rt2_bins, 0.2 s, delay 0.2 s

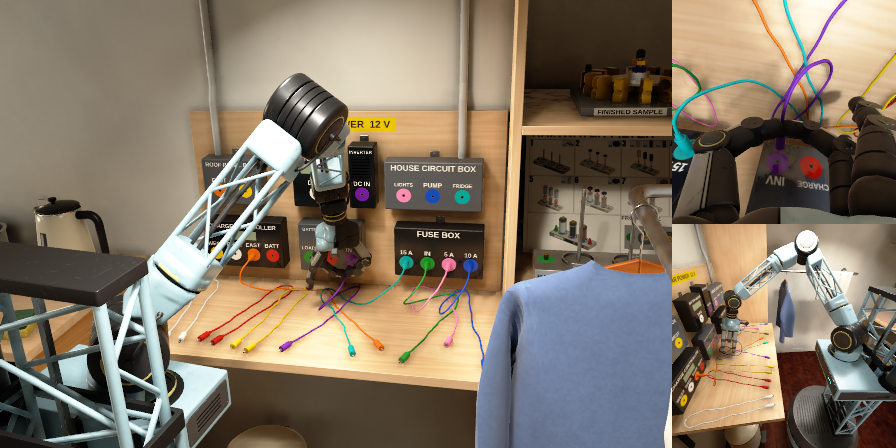R 734 -154 92, 23 -2 -97, -20 98 -7, 0, tips 0 -14 159, 30 93 177, 0 7 161, -30 94 177. Base. Camera -755 -720 836, 87 34 -35, 35 -94 -5

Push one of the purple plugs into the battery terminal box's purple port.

0 136 130 132 128 129 124 255 128 128 128 128 128 128 128 127 127 128 128 128 128 128 128
